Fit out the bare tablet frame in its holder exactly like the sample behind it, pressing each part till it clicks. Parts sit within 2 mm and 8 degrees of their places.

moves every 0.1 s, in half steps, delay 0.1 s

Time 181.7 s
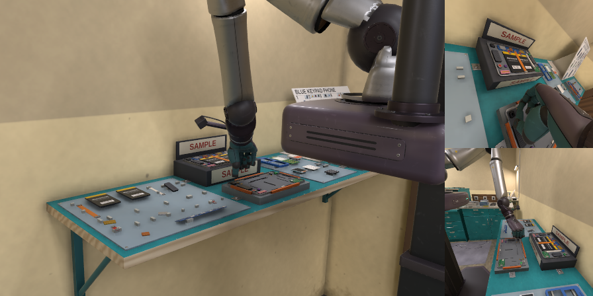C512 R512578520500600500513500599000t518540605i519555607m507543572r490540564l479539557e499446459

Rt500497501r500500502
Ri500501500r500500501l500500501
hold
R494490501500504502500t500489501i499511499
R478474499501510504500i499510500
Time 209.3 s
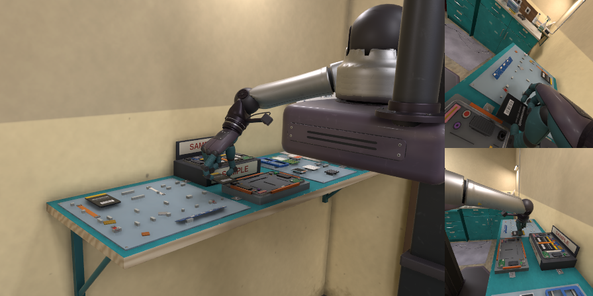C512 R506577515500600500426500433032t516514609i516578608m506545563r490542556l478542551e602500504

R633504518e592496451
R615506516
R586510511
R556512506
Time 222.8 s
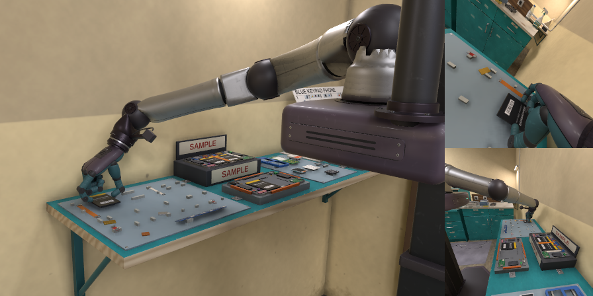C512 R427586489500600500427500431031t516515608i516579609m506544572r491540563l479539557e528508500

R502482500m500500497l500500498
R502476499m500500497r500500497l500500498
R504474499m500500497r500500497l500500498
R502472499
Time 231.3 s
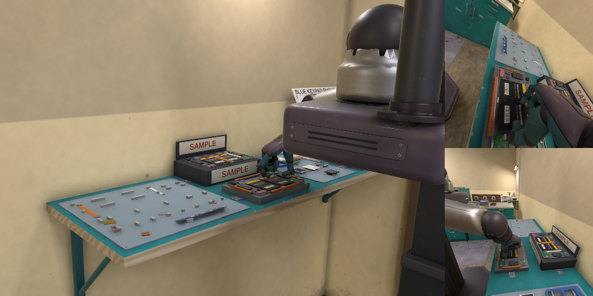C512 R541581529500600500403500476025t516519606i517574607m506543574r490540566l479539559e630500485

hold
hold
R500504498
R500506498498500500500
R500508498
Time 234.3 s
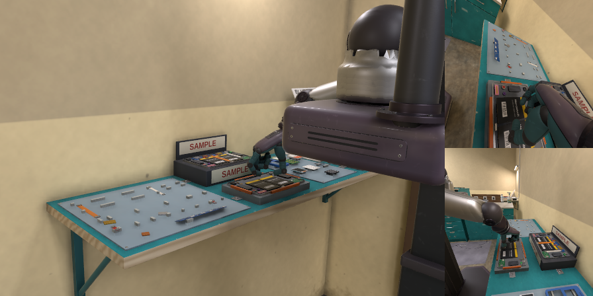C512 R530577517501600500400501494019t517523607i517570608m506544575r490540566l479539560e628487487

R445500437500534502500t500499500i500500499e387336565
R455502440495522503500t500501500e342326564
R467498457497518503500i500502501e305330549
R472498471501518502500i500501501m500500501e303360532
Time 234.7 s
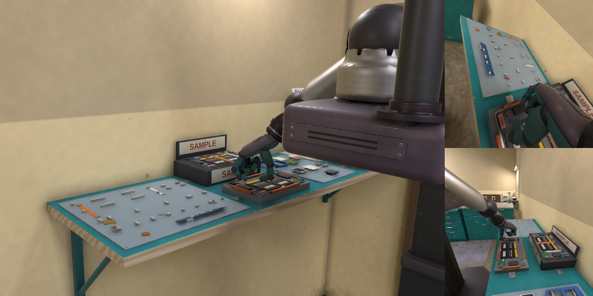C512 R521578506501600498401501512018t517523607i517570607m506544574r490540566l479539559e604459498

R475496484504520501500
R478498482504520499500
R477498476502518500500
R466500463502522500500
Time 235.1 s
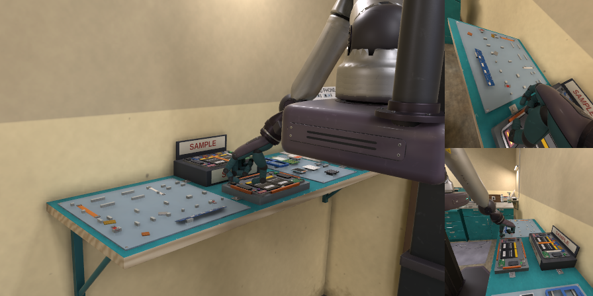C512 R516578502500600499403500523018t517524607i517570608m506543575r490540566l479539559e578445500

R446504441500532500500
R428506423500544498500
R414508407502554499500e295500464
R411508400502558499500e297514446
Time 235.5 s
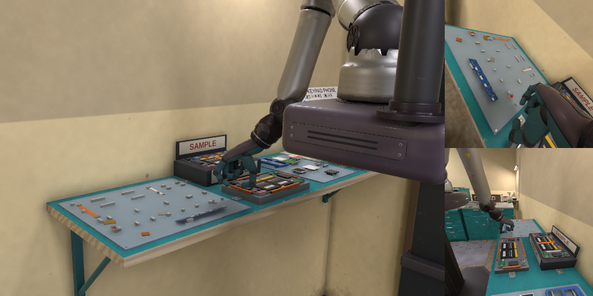C512 R507578492499600499409500542018t517524607i517570608m506543575r490540566l479539559e549442497

R417512401502556499500e311520431
R427512410500550498500e339522425
R447514431500538498500e385524441
R464514452500526498500e427524461
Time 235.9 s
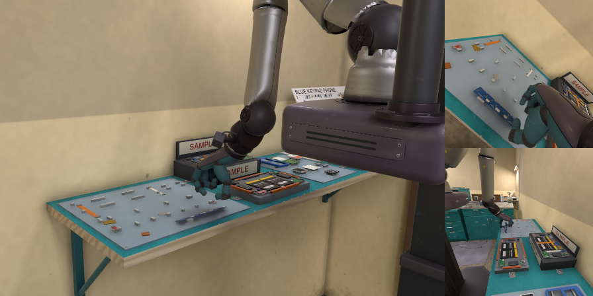C512 R494580478500600500424500565018t517524607i517570608m506543575r490540566l479539559e526445488

R483510475
R494506490500506500500
hold
hold
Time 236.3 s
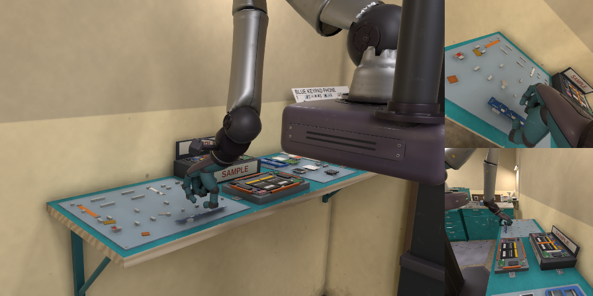C512 R489582472501600500432500574018t517524607i517570608m506543575r490540566l479539559e517448484

hold
hold
hold
R504500501
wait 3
R502498500
hold
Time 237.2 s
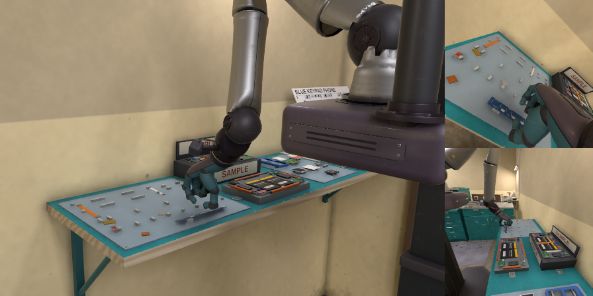C512 R489582472500600500432500574018t517524607i517570608m506544575r490540566l479539559e517448484

hold
R504504501
R504510501500502500500
R506514501
R504516499
R504520499
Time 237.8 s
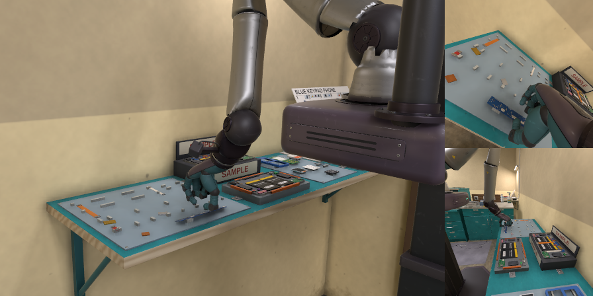C512 R489583473501600500433500574018t517524607i517570608m506544575r490540566l479539559e517450485

R502522499
R502520500
R502514500
R501508502
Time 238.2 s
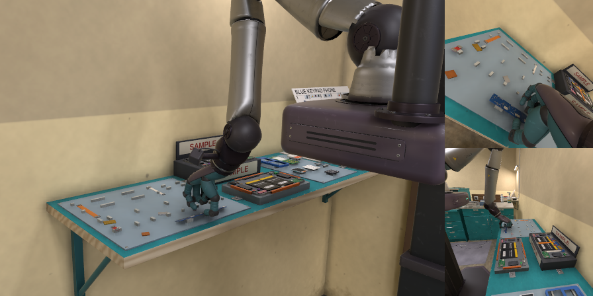C512 R490587472501600500433500574018t517524607i517570608m506544575r490540566l479539559e515454486

R499502504
R496500507
R493500511
R491500512
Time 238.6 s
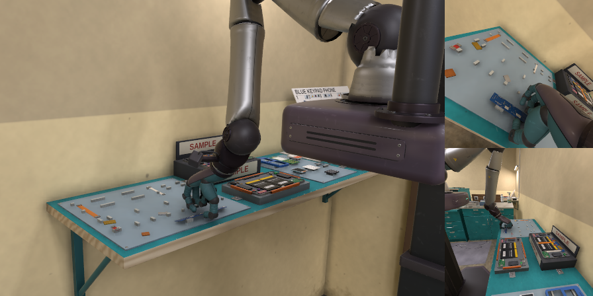C512 R489588473501600500433500574018t517524607i517570608m506543575r490540566l479539559e515455486

R491500512
R491498510
hold
R499492504
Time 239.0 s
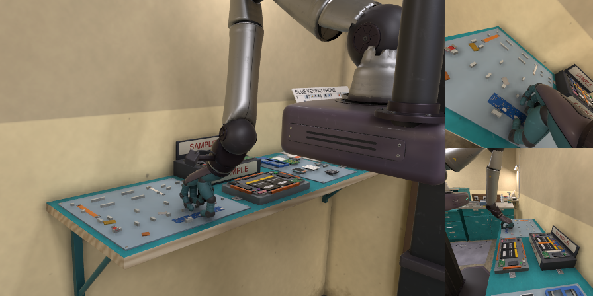C512 R487588475501600500433500574018t517524607i517570608m506543575r490540566l479539559e515454486

R501486502
R502476500
R502472499
R502478499
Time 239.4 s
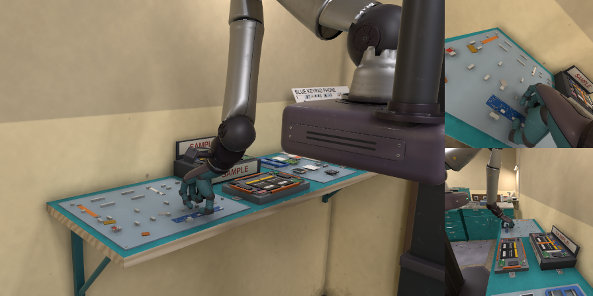C512 R487586476501600500433500574018t517524607i517570608m506544575r490540566l479539559e516452485

hold
hold
hold
R504494499
R507490498
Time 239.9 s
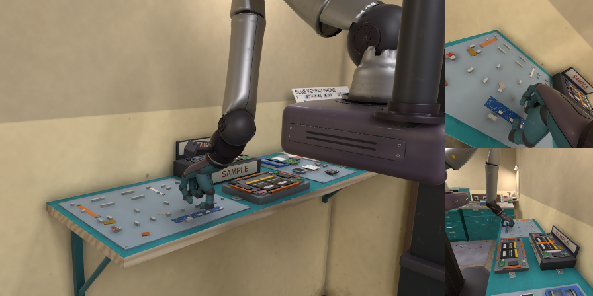C512 R487584476501600500433500574018t517524607i517570608m506543575r490540566l479539559e517449484

R509490498
R509492498501498502500
R507494498
R504496499
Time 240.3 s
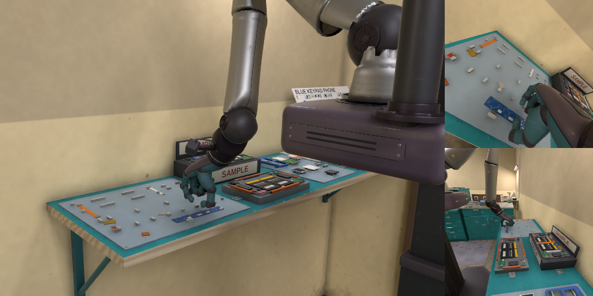C512 R488582475500600500433500574018t517524607i517570608m506544575r490540566l479539559e518448484

R502498499500500500500
hold
hold
R502498500
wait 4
R505512497500504500500
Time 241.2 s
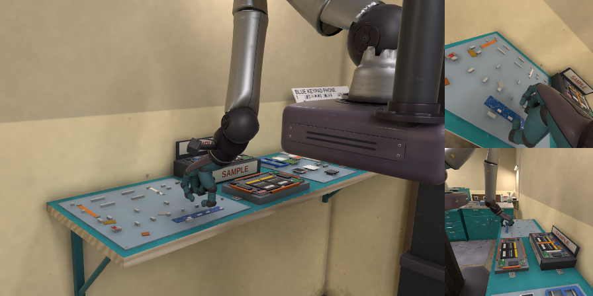C512 R488582475500600500433500574018t517524607i517570608m506543575r490540566l479539559e518448484

R505524495498506500500
R505530495
R505528497
R504522499
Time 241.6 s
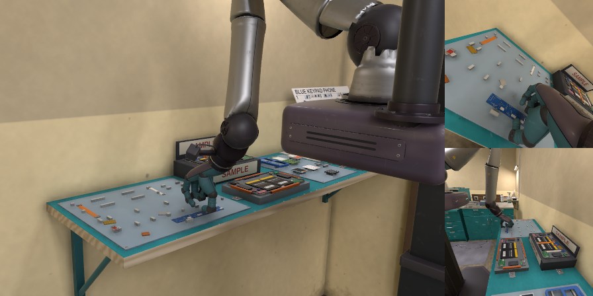C512 R488586475500600500434501576018t517524607i517570608m506543575r490540566l479539559e516451485

R502516499
hold
R502504499
R502502499
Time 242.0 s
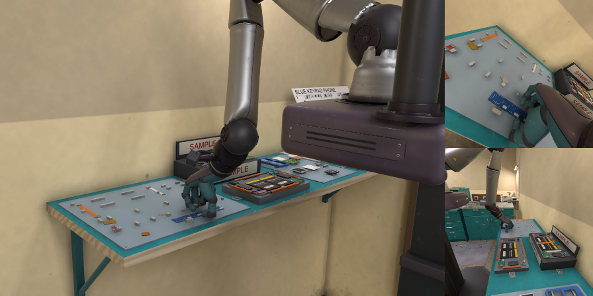C512 R488588475500600500435500576018t517524607i517570608m506544575r490540566l479539559e515454486

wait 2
Rt500505500i500495501
R502500499500500500500
hold
Ri501495500
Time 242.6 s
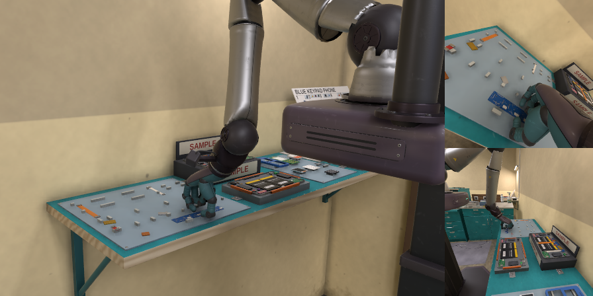C512 R488588475500600500435500576012t517528607i517566608m506543575r490540566l479539559e515455486

Ri501495500
Rt500497500i501495500
Rt500500499i500499499m500500499
Rt500504498i500498498m500500497r500501498l500500498
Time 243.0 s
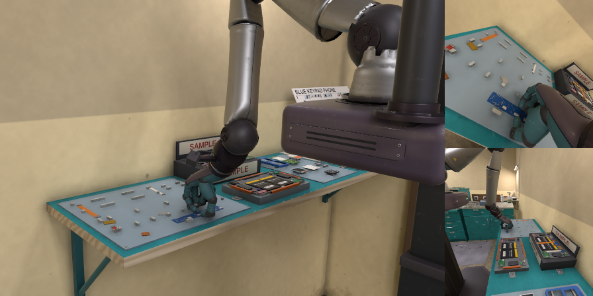C512 R488588475500600500435500576011t517527607i518562608m506543575r490540566l479539559e515455486

Rt501508497i500496498r500500497
Ri501495498m500500497l500500497
R502498500t501507497i501492497m500500497r500500497
R502494500m500500497r500500497l501500498
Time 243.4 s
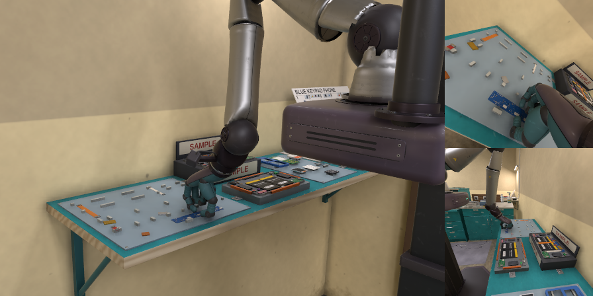C512 R488588474500600500435500576010t518529607i518564608m506544571r490540563l479539557e515455486

R502488500m500500497l501501498
R502480499m500500497r500500497l501501498
R502476500
R502472500m500500497r500501497l500500498
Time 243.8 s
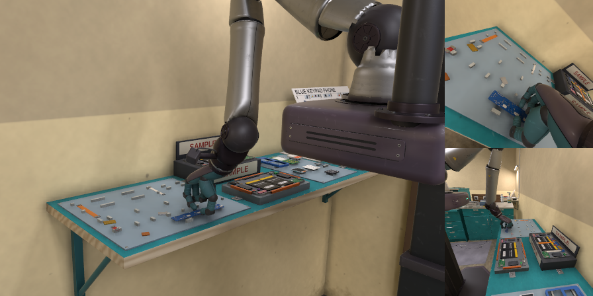C512 R489586474500600500435500576010t518529607i518564608m506544567r490540559l479540554e516452485

R502476500
Rm500500497l500500498
hold
Rm500501498r499501499l500501499
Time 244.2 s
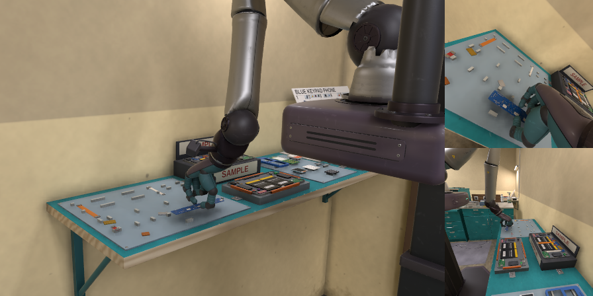C512 R489583474500600500435500576010t518529607i518564608m506544564r490541557l479540552e517449484

hold
hold
R511486513r500501499l500501499e520488509
R523476532
R542472562
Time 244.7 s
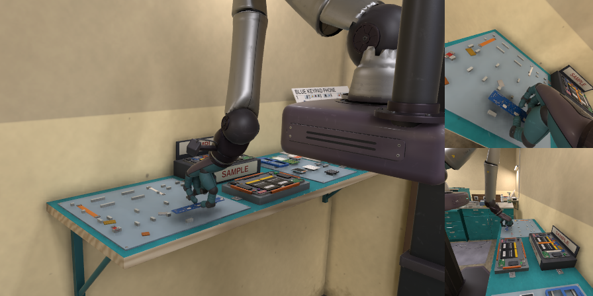C512 R490581476500600500435500576010t518529607i518564608m506545563r490542556l478542551e519447485

R560476589500498500500
R577482614
R587486631500496502500
R592488638
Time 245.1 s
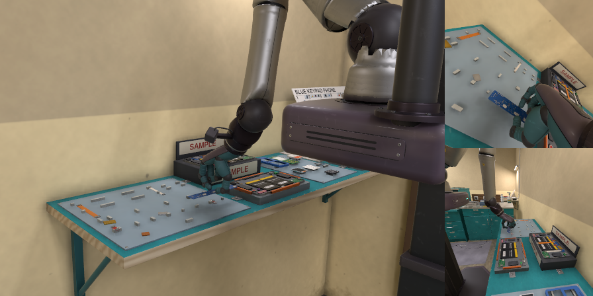C512 R500578494500600500434500575010t518529607i518564608m506545563r490542556l478542551e535441491

R595492641500496500500
R595492641e641496531
R594496638
R586498628502498500500
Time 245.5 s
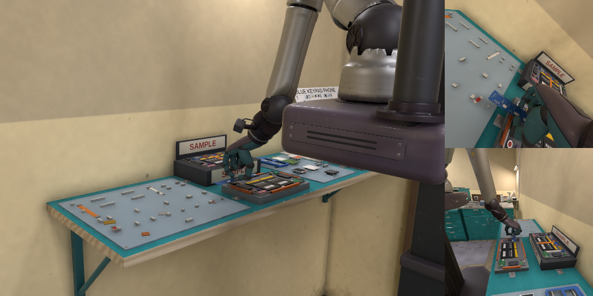C512 R516577518500600499432501574010t518529607i518564608m506545563r490542556l478542551e559440497

R576504611
R556512582502498500500
R538518555
R518516527
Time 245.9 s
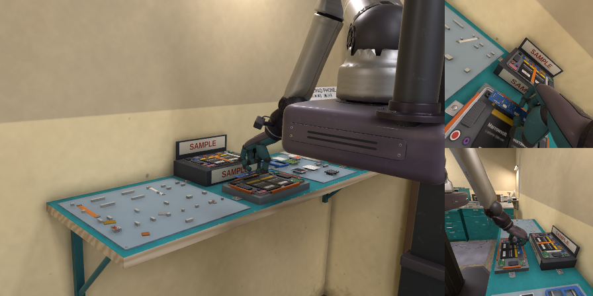C512 R526579533500600500432500573010t518529607i518564608m506545563r490542556l478542551e573444500

hold
hold
Rt499506497r500501500
hold
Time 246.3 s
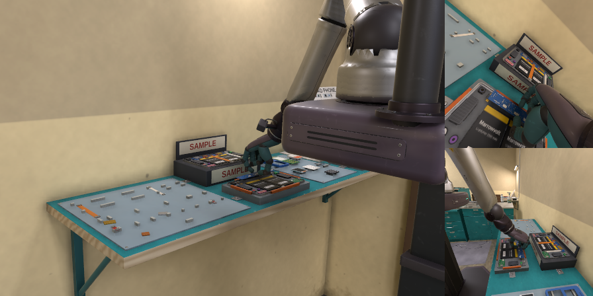C512 R527580536500600500432500573010t518529607i518564608m506545563r490542556l478542551e577447501

hold
hold
hold
R499498496
hold
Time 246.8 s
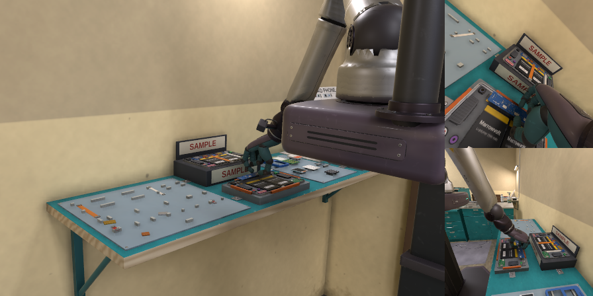C512 R527580536500600500432500573010t517529607i518564608m506545563r490543556l478542551e576447501

R499498496
hold
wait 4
R500506498
R499514496500502500500
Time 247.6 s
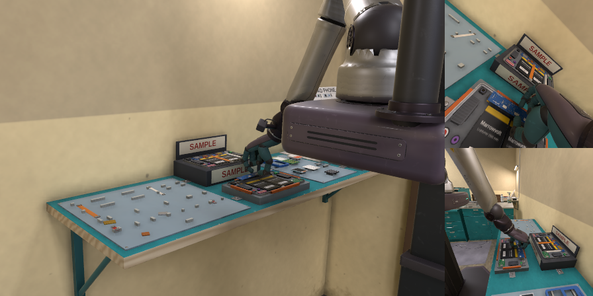C512 R527580535500600500432500573010t517529607i518564608m506545563r490543556l478542551e576447501

R499518496
R499514496
R500506498500502500500
hold
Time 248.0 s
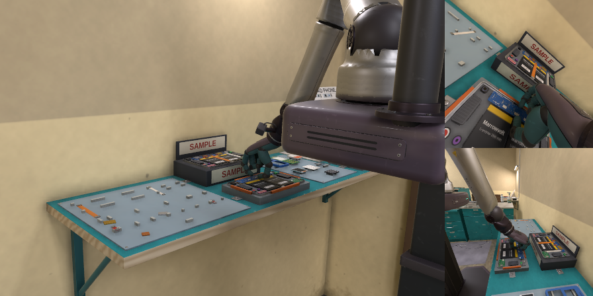C512 R527583535500600500432500574010t517529607i518563608m506545563r490543556l478542551e575448502

hold
hold
Rt500503498i501496498
Rt500501500i500499500
Rt500498500i500502500
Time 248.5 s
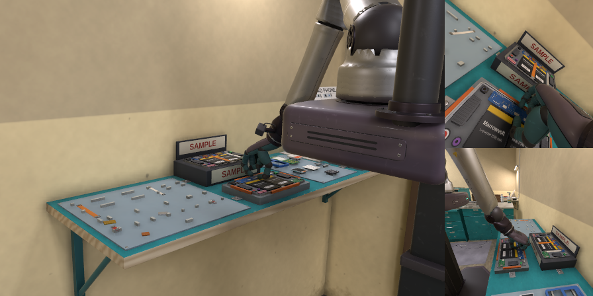C512 R527583535500600500433500574010t517529607i518564608m506545563r490543556l478542551e575448502

Rt499495501i499504500
Rt499496500
Rt500498500
Rt500499500i500502501
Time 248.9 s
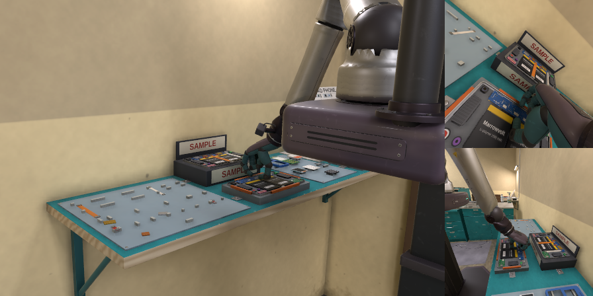C512 R527583535500600500433500574016t517525607i517567607m506545563r490543556l478542551e574448502

hold
Ri499502501
R500498498i499503501
R500494498
R500490498
R500482498
R500474498i500499500m500499505r500500503l500499501
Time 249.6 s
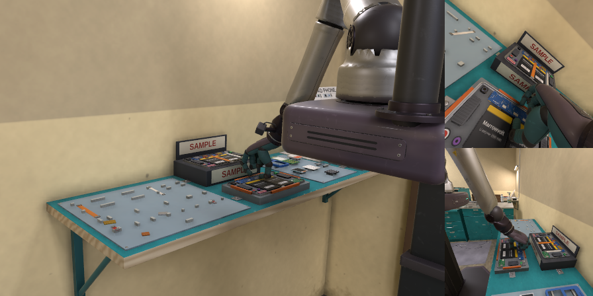C512 R527582535500600500433500574017t517525607i517569608m506545563r490543556l478542551e575448502

R500474498t500500499m500500506r500500504l501498505
Rt500501499m500500506r500499504l500498504
Rm500500506r500498506l501498506
Rm500499505r500497504
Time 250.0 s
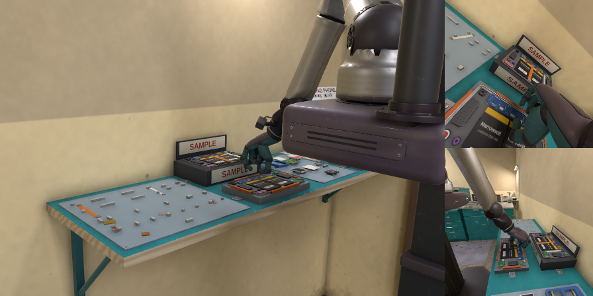C512 R527579535500600500433500574016t517525606i517568608m506544570r490542561l478540555e575445500

Rm500499504r500498503l501500504
Rm500500502r500500502l500500502
Rt499494500i499506499r500500502
R500496498500508500500t499492500i499507499
R500494498500520500500
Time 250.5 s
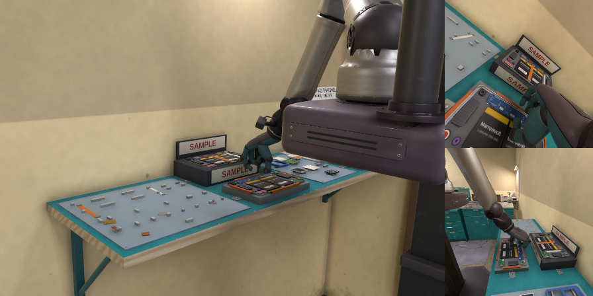C512 R527579535500600500433500574019t516523606i517571608m506543574r490540565l479539559e575444500

R499494498500538500500
R498496500500556500500i500501500
R500498500500570500500
R502500500500580498500
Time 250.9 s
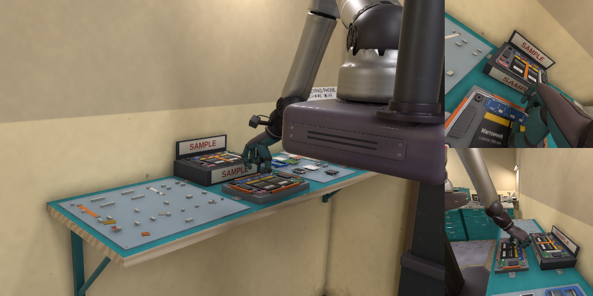C512 R527578535499600499447500585026t516518606i516575607m506544574r490540566l478539559e565442499

R502502499502586499500
R500502498502588499500e355502454
R500504498500588498500
R502506499500586498500
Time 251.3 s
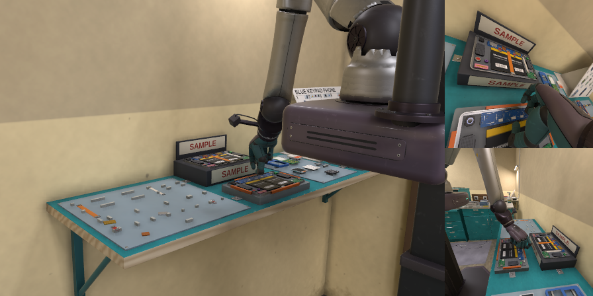C512 R527579535499600500499500600027t516518606i516576607m506544574r490540566l478539559e536441491

R500506500500580498500
R498504501502574500500e419522461
R496504501502570500500e476518496
R500506498500566500500
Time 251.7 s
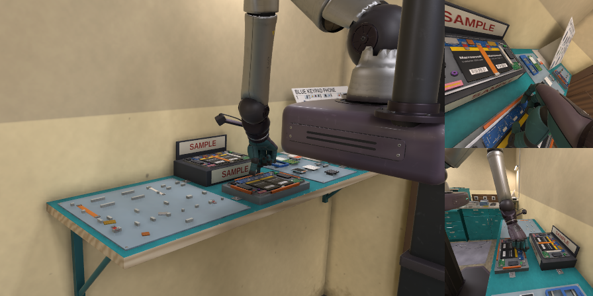C512 R527580535500600500540500592027t516518606i516576607m506544574r490540566l478539559e521443484

R503510497498560500500
R503512495498546500500
R501510496498530500500
hold
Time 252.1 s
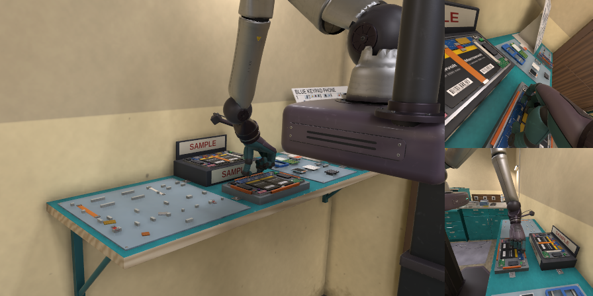C512 R527581535500600500571500571027t516518606i516576607m506544574r490540566l478539559e523447488

R502502499500506500500
hold
hold
hold
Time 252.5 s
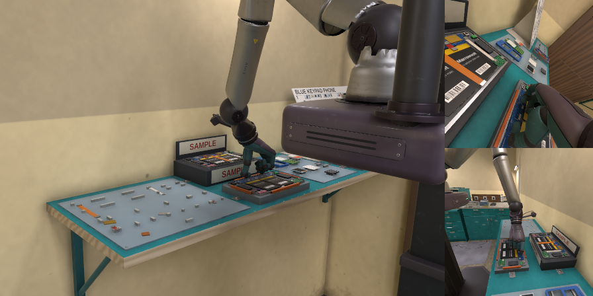C512 R527582535500600500574500568027t516518606i516576607m506544574r490540566l479539559e523447488

hold
hold
R502500500
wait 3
R502500499500502502500
R504504499
R504506499
R502506499
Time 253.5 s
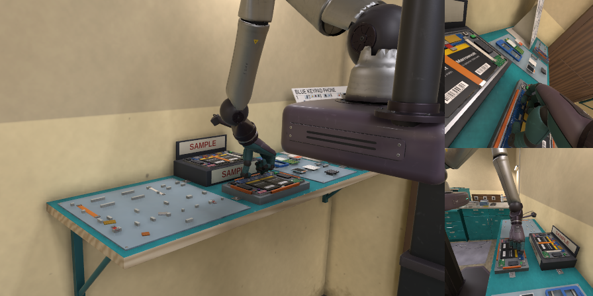C512 R527582535500600500574500567027t516518606i516576607m506544574r490540566l478539559e524447489

R500504500500498500500
R500506500500496500500
R500510500
R502518499
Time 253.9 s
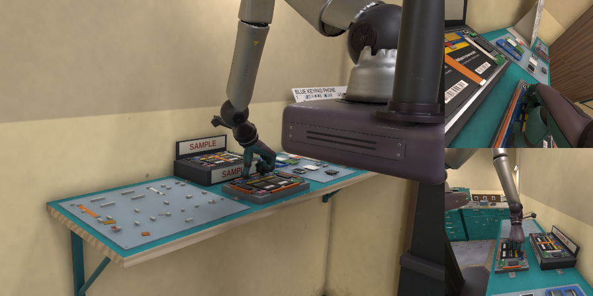C512 R527583536500600500573500568027t516518606i516576607m506544574r490540566l478539559e523448489

R502528499
R502536499t501499501i500500501
R503536497
R503534497i500500502
